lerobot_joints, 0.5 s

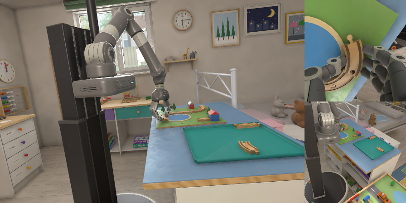R joints -95 47 -35 132 68 30 127, 239 325 825, 0 0 -100, -77 -64 0, 35, tips 0 -31 175, 30 24 178, 0 27 178, -30 25 177. Torso joints 825. Base. Camera 591 -783 1121, -34 92 -17, 94 33 -10
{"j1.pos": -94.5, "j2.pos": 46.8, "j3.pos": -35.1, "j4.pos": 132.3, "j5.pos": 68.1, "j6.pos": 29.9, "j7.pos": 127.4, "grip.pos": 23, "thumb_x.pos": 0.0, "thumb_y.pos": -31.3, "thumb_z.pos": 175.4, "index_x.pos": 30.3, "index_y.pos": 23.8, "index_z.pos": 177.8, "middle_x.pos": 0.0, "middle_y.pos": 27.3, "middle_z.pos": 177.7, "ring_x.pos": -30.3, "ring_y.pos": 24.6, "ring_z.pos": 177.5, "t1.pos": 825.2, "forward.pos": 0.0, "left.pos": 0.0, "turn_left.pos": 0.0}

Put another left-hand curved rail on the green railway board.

{"j1.pos": -93.6, "j2.pos": 47.7, "j3.pos": -34.0, "j4.pos": 131.8, "j5.pos": 69.9, "j6.pos": 29.3, "j7.pos": 126.1, "grip.pos": 13, "thumb_x.pos": 0.0, "thumb_y.pos": -22.1, "thumb_z.pos": 173.0, "index_x.pos": 30.3, "index_y.pos": 18.1, "index_z.pos": 176.1, "middle_x.pos": 0.0, "middle_y.pos": 23.3, "middle_z.pos": 177.0, "ring_x.pos": -30.3, "ring_y.pos": 21.2, "ring_z.pos": 176.9, "t1.pos": 825.3, "forward.pos": 0.0, "left.pos": 0.0, "turn_left.pos": 0.0}
